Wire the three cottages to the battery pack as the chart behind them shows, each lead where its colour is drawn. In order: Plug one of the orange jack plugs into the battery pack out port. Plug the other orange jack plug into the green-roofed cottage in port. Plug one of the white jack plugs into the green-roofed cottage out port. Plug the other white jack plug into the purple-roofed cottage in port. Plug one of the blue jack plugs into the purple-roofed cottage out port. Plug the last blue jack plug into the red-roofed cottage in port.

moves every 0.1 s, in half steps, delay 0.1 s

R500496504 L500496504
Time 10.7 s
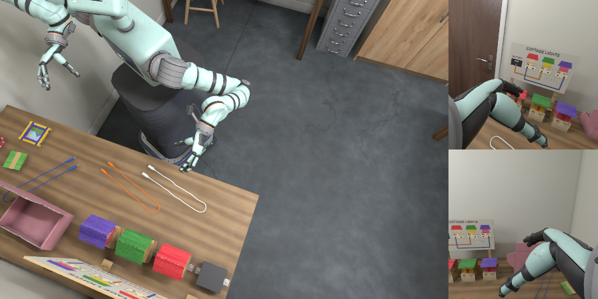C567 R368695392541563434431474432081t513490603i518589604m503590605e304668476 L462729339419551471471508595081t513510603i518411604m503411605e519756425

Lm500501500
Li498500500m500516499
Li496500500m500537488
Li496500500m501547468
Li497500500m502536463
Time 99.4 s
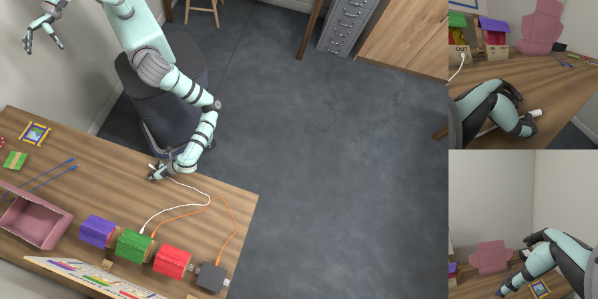C567 R346695425517563424413474459081t513490603i518589604m503590605e313668525 L421801353441564550557490581017t514481590i514440591m505463562e486776418

L491516511
L495514509
L495510505
L497508506m500501500
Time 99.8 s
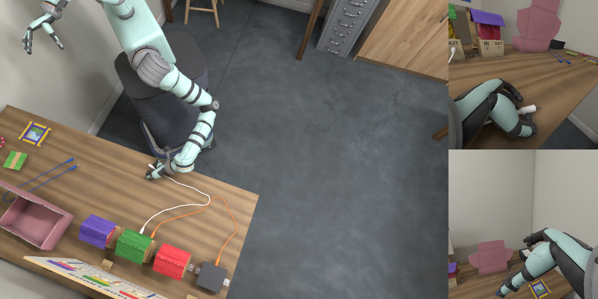C567 R346695425517563424413474459081t513490603i518589604m503590605e313668525 L418805355442564550558490581017t514481590i514440591m505463562e483778420

Lt500497500i500502500
Lt500495500i500504500
Li500504501
Li500504501
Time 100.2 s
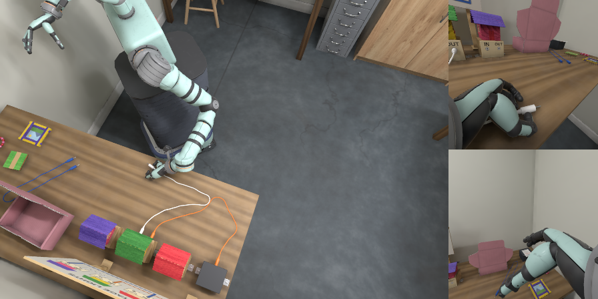C567 R346695425517563424413474459081t513490603i518589604m503590605e313668525 L418805355442565549558491581014t514479590i514441591m505464563e483778420

Lt500498500i500504501
Li500505500
Lt500498500i500505500
Lt500497500i500505500
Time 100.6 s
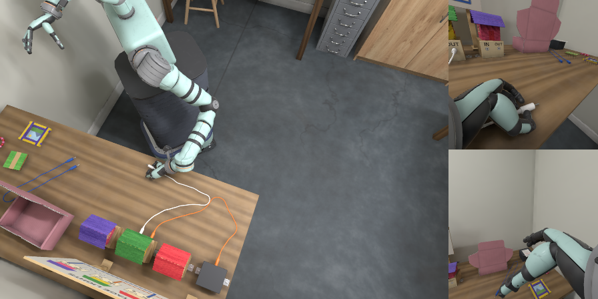C567 R346695425517563424413474459081t513490603i518589604m503590605e313668525 L418805355442565549558491581008t514476590i515446592m505464562e483778420

Lt500502500i501505500
Li501505500
Li501505500
Li500505500
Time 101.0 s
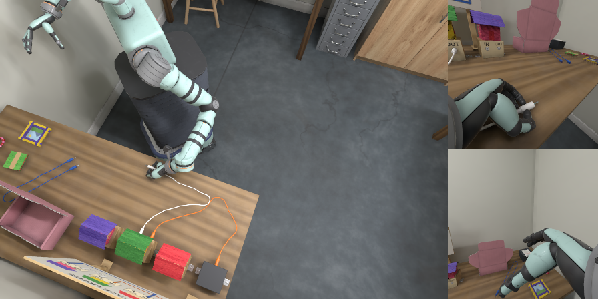C567 R346695425517563424413474459081t513490603i518589604m503590605e313668525 L418805355442565549558491581006t514476590i516452592m505464563e483778420

Li500501500
Lt501494498i501504497m500500499
Lt501488495i502509493m500500497
Lt501485493i502512491
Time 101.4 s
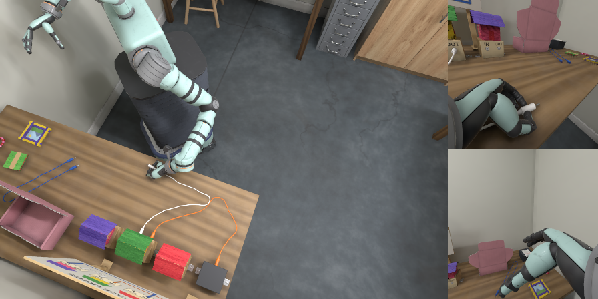C567 R346695425517563424413474459081t513490603i518589604m503590605e313668525 L418805355442565549558491581005t514477590i516455592m505464563e483778420

Lt501487494i502512492
L498500504t501486493i502514491m501500497
L498494504e498502498
L500486504e500500498
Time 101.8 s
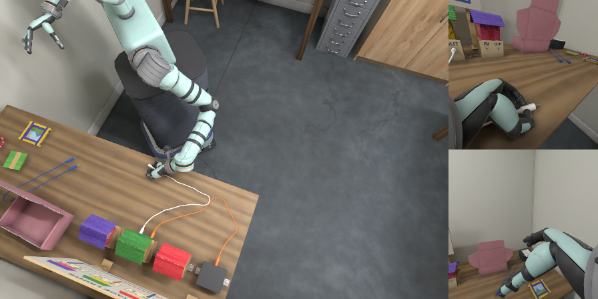C567 R346695425517563424413474459081t513490603i518589604m503590605e313668525 L418805355442565549558490581003t515474590i516455592m505463560e483778420

L500478502t501488494i502513491m500500497
L502468502t501493497i502509494
L502462504t501495498i501507495
L502466502t501494497i502508495m500500498
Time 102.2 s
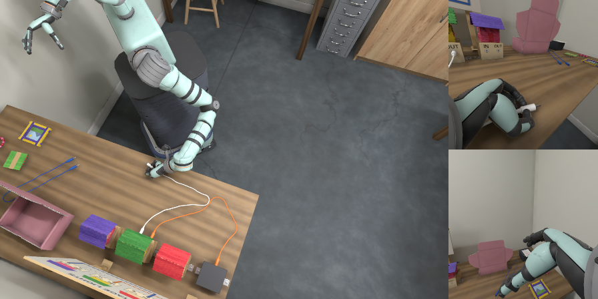C567 R346695425517563424413474459081t513490603i518589604m503590605e313668525 L418801355442564550558489581002t515474590i515455592m505463557e484777419

L502474502t500492497i502509494m500500498
L500484502t500494497m500500498
Lt500495497i500507495m500499498
hold
